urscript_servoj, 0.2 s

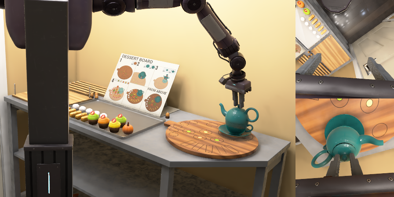R joints 38 99 -105 58 -17 26 138, 147 -816 171, 11 -21 -97, 89 46 0, 23. L joints 150 19 -138 83 -81 57 134, 513 188 591, 0 0 -100, 0 100 0, 110. Torso joints 909. Base. Camera -1384 -116 665, 94 -17 -29, -16 -99 5
servoj([0.6547, 1.7240, -1.8298, 1.0161, -0.2997, 0.4500, 2.4158]) # right
rq_move(203) # right
servoj([2.6112, 0.3253, -2.4064, 1.4476, -1.4067, 0.9874, 2.3438]) # left
rq_move(0) # left
set_torso([0.909])
set_base([0.000, 0.000, 0.0000])

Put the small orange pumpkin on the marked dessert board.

servoj([0.6476, 1.8145, -1.7563, 1.1416, -0.3607, 0.4117, 2.3293]) # right
servoj([2.6124, 0.3273, -2.4067, 1.4493, -1.4067, 0.9869, 2.3433]) # left
